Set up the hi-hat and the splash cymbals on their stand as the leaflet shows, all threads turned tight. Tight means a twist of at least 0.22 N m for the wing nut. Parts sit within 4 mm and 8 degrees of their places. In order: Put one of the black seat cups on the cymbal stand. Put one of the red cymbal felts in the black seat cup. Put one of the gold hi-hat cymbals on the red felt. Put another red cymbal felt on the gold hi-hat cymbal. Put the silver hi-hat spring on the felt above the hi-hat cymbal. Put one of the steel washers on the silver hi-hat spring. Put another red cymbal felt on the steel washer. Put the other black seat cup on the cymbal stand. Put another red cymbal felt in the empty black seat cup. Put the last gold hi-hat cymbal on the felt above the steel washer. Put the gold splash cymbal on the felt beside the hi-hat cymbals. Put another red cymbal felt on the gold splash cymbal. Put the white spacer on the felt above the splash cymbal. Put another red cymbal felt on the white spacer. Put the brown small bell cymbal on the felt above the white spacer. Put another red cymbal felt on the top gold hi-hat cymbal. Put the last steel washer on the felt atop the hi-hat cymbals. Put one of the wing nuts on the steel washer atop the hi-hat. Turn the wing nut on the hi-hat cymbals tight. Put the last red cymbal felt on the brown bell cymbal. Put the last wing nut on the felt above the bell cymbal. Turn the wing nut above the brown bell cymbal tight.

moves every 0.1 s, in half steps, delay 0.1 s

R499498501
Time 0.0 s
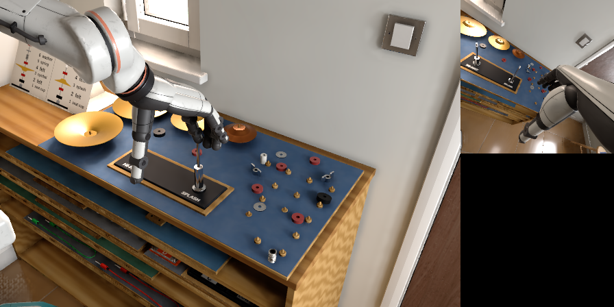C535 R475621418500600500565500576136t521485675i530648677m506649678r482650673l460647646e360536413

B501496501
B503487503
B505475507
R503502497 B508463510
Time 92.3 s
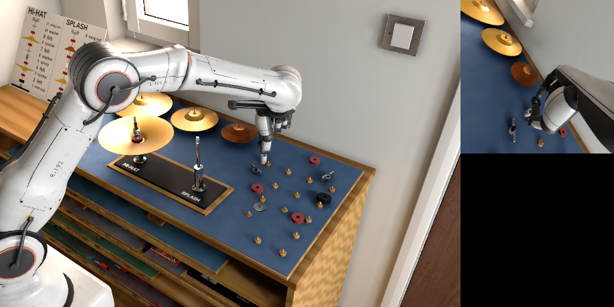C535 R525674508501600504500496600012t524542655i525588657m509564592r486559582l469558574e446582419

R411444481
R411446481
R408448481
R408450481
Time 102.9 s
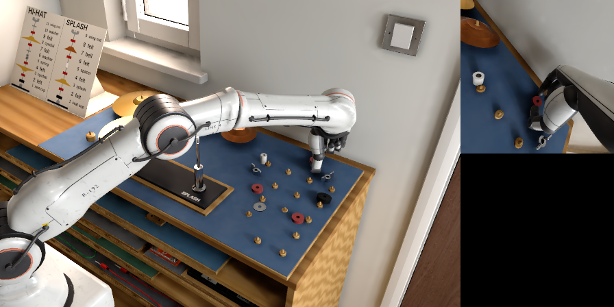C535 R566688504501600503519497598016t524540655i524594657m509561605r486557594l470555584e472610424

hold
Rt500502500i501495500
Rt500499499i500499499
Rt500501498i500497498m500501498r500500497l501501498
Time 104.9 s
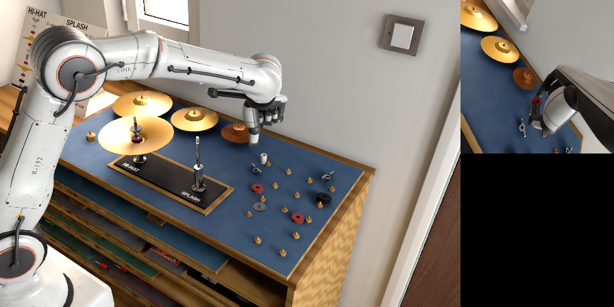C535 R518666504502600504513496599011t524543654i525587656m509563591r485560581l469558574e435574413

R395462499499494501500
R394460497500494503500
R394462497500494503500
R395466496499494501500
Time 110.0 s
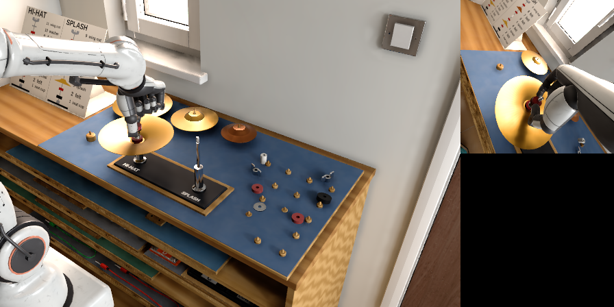C535 R441657498500600503500497600011t524543654i525587656m509563591r485560581l469558574e394565379

Rt500499500i500501500
R504494499t500498500i500501500
R531488498499504499500t500498500i500502500
R559484495499512499500t500497500i500502500
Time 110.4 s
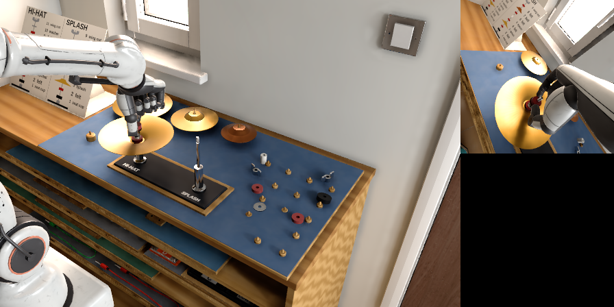C535 R442656498501600503500497600013t524542654i525588656m509563591r485560581l469558574e394565379

R579484492499524499500t499494500i499508500m500499505r500498503l501498503
R591486490499532496500t499492501i499510500m500499508r500498506l501497504
R592490488497536494500t500495501i499508500m500500509r500499505l501498508
R586492485497536494500t500497500m500500508r500500503
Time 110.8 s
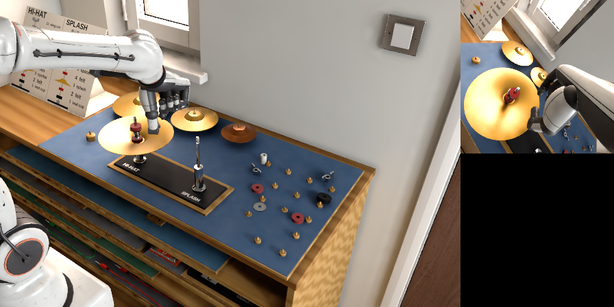C535 R460653496502600502519498598023t524535655i524597656m509562597r486558586l470556578e395564382

R585494484497538494500m500499506r500500503l500500505
R579498484496538496500m500499504r500500503
R577502484497536494500r500500503l501500502
R574504484496536493500r500500503
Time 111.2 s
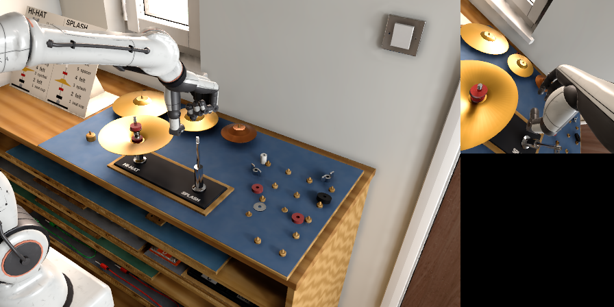C535 R478653493504600498546500589026t524533654i524599657m509562605r486558590l469555583e398564387

R572504482494538494500r500500503l501500501
R571506484496538496500
R570508482496536496500r500499502
R568510481494536494500
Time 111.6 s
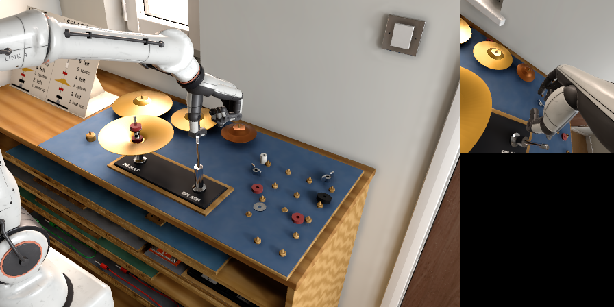C535 R494654489504600494569501573026t524533654i524599657m509562605r486558593l470555585e402564392

R567512480494536494500
R567514480494536497500
R568516478494538497500
R568516478494538497500
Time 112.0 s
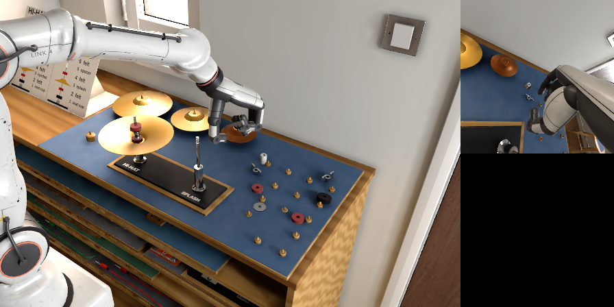C535 R509657484503599489586503551026t524533654i524599657m509562605r486557594l470555585e409565398

R565516478494536497500
R565518475494536497500
R567520474494536497500
R567522474494536500500
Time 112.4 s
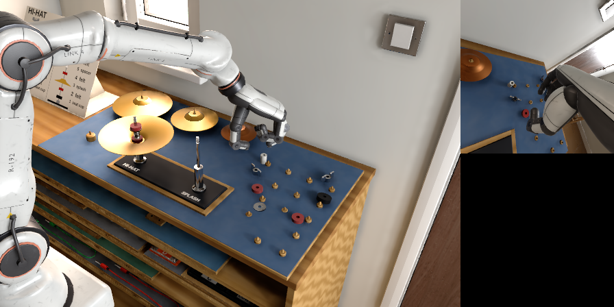C535 R523661479499599486597504525026t524533654i524599657m509562605r486557594l470555585e419567407

R567524474494536500500
R568526473494536500500
R570528471494538500500
R570530468494536500500
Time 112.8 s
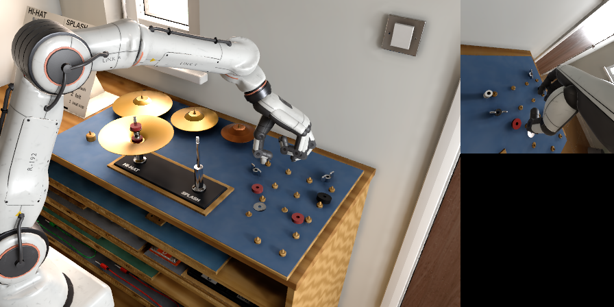C535 R538667473493598483600506497026t524533654i524599657m509562605r486557594l470555585e431573415

R573534466494536500500
R577536464494536500500
R574538464497534500500
R571538464497530500500
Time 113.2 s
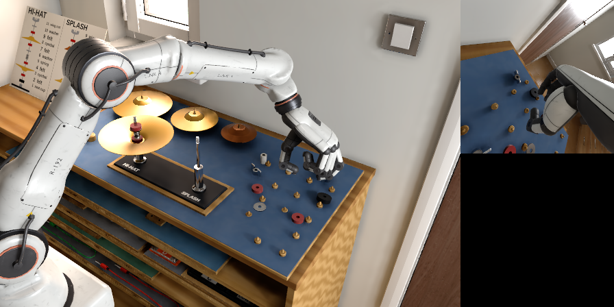C535 R554674466487598483595507470026t524533654i524599657m509562605r486557594l470555585e446583423

R551532472497518500500
R528522483499506499500
R514510492
R506502497
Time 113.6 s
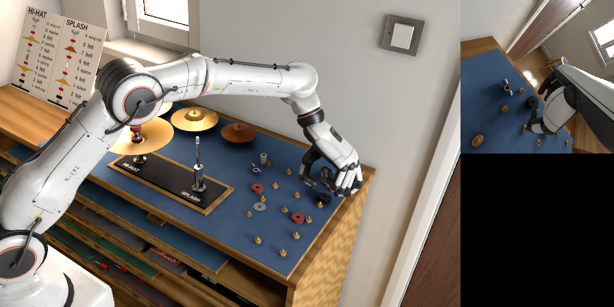C535 R564681461484597483591508458026t524533654i524599657m509562605r486557594l470555585e457593426

R500500500499500499500
hold
hold
hold
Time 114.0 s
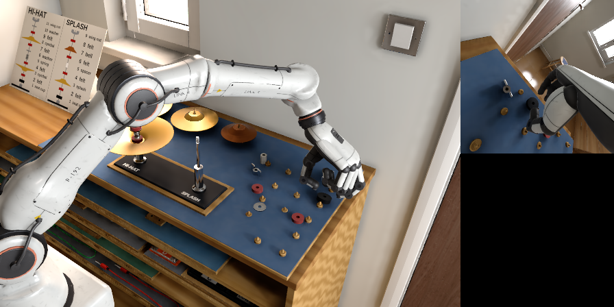C535 R565681461485597483591507458026t524533654i524599657m509562605r486557594l470555585e457594426

hold
hold
hold
R496496499
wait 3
R496508499
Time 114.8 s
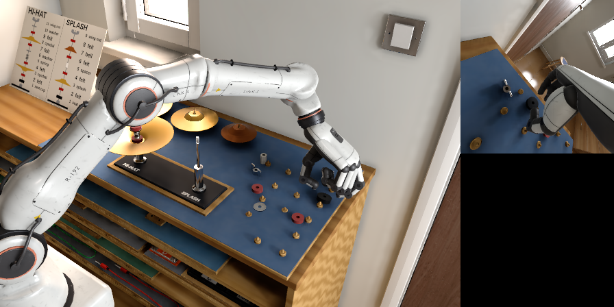C535 R565681461485597483591507458026t524533654i524599657m509562605r486557594l470555585e457594426

R494518497
R494524497
R496522496
R496514496
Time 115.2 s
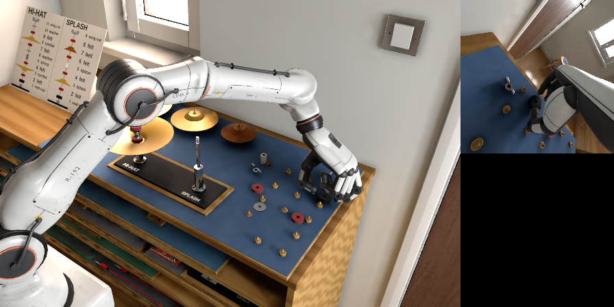C535 R564685461485597483591507458026t524533654i524599657m509562605r486557594l470555585e457594426

hold
hold
R497498500
Rt500504500i500497500
Rt500507500i500495500
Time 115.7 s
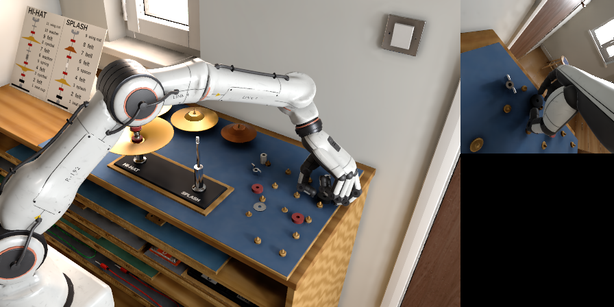C535 R564687460485597483591507458026t524533654i524599657m509562605r486557594l470555585e457594426

hold
Ri501495500
Rt500497500i500499500
Rt500499499i500497498m500500499r500500499l500500499
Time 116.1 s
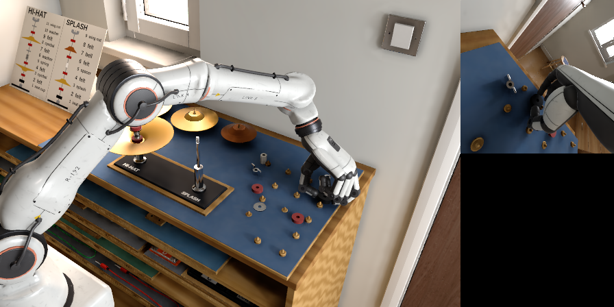C535 R563687460485597483591507458018t524539655i524595657m509562605r486557594l470555585e457594426

Rt500502499i500496498m500500496r500500496l501500496
Rt500505499i501495498m500500495
R499496499m500500495r500500496l501501496
R501486501t501506499i501494499m500500495r500500496l501501496
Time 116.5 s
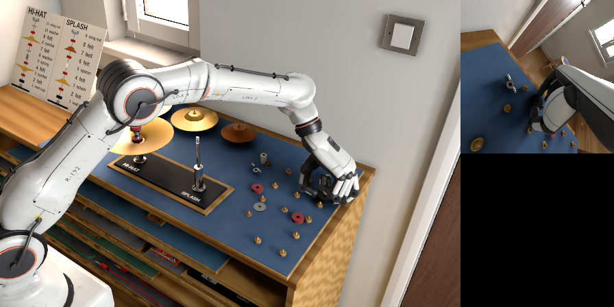C535 R563687460485597483591507458018t524538654i524593656m509562601r486557590l470556581e457594426

R499472504m500500496r500501496
R477458511501498499500m500500496r500501496l501501497
R453450518501494499500m500500496r500501496l500501497
R432438522503490497500t500506498m500500496r500501496l500501497
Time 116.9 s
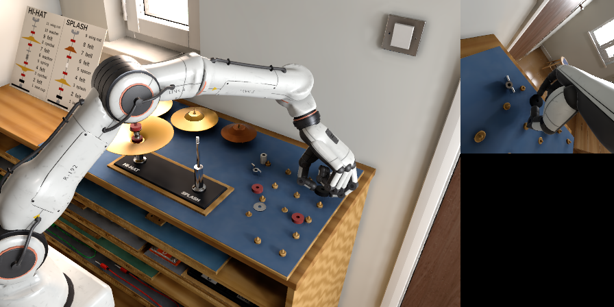C535 R561680462485598483591507460017t524539655i524592656m509562595r486557585l470557577e455592426

R421434519504486496500m500500496r500501496l500501497
R412430516506484494500i501494498m500501497l500501497
R411434514506482494500m500501497r499502498
R411436512507480496500
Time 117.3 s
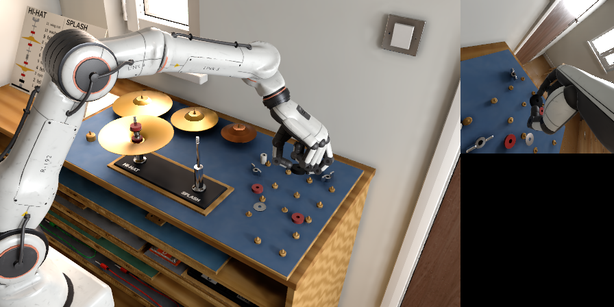C535 R544666467492599485595504470017t524539655i524592656m509562591r486558581l469559573e439578420

R412440507507480496500m500501499r499502499l500501499
R409442505509480497500
R405446503509480497500
R402448500509480497500
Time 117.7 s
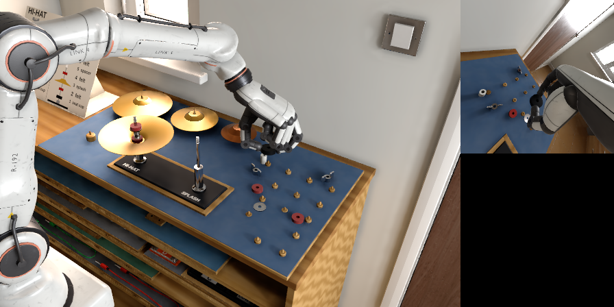C535 R524654469498600490599500486018t524539655i524592656m509563589r486560580l469560572e420568408

R401452499509482497500
R398456496507482499500
R401464493507484499500
R403474492506484500500
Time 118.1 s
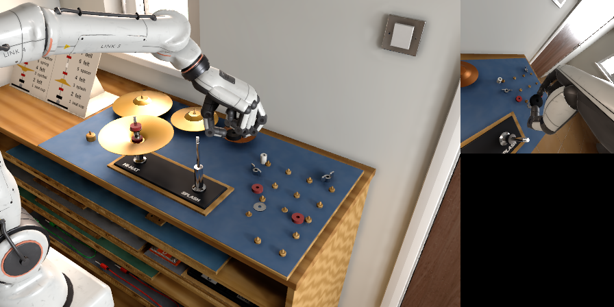C535 R503644469503600496600497499018t524539655i524592656m509563589r486560580l469560572e402564392

R410486490506486500500
R432496494
R458502497501498504500
R480504500
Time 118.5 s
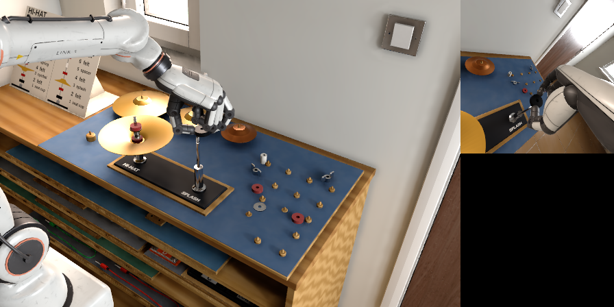C535 R486642467506600500600494507018t524539655i524592656m509563589r486560580l469560572e391565377

R493504499
R499500499
hold
hold
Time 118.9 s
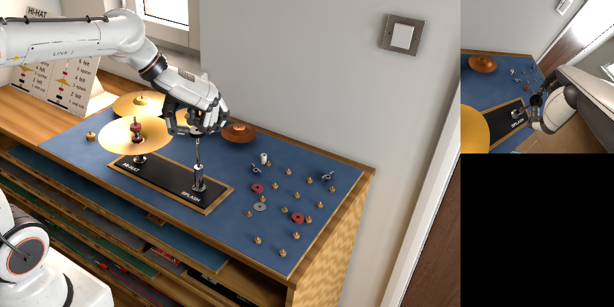C535 R484642467504600500600496507018t524539655i524592656m509563589r486560580l469560572e391566375

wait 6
R501500499
hold
hold
R500500500
hold
hold
R500502497
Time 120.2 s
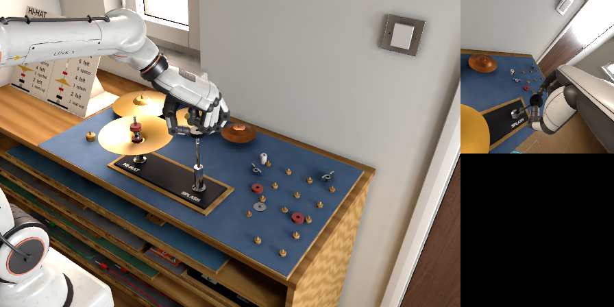C535 R484643467504600500600497507018t524539655i524592656m509563589r486560580l469560572e391566376

R500506497
R500508497
R500510497
R500508497
